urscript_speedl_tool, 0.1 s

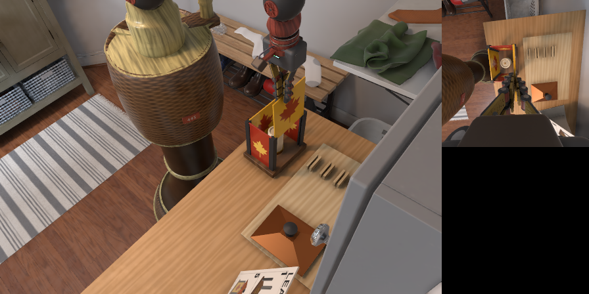R 103 630 664, 6 100 7, 69 1 -73, 3. Camera 956, -8 78 62, 99 10 0

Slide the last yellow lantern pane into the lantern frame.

speedl(in_tool([0.017, 0.002, 0.021, -0.02, -0.11, 0.00]), a=5)
rq_move(255)
